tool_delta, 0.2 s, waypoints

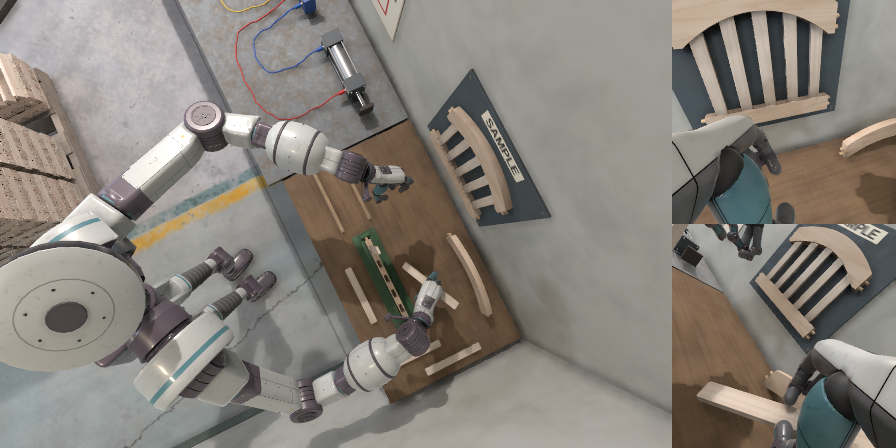R 343 1292 -142, 31 93 19, 43 -32 85, 11, tips 24 35 134, 26 77 136, 8 56 79. L 198 1207 173, 19 89 -40, -90 0 -44, 24, tips 24 -28 133, 25 -89 135, 9 -55 93. Base. Camera 1407, 0 100 6, 100 0 0

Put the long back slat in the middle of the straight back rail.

R514504474495490485489t501508497i501493497m500500500 L500500500500500500501t500500500i500500500m500500500 B500500500
